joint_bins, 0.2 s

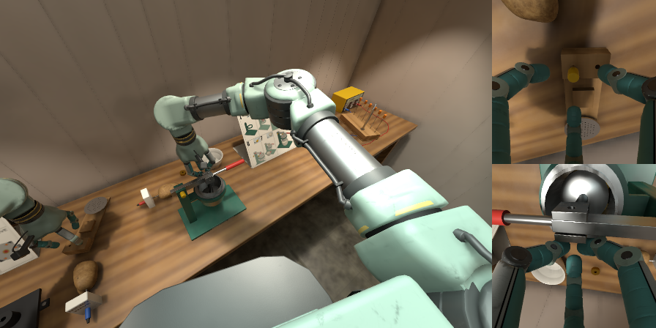R joints 98 3 -108 73 125 -99 22, 563 -7 213, 7 -16 -99, 24 96 -13, 10, tips 0 -14 147, 11 6 146, -11 6 146. L joints 52 56 -55 81 102 -107 -15, 510 448 90, 2 1 -100, -38 93 0, 58, tips 0 37 147, 32 -18 147, -32 -18 147. Torso joints 465. Base. Head -17 45. Camera 105 -21 682, 67 -21 -71, -29 -96 0

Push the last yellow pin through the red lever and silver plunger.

128 128 128 128 128 128 128 18 128 128 128 128 128 128 128 128 128 129 127 128 125 129 127 127 104 128 128 128 128 128 128 128 128 128 128 128 128 128 128 128
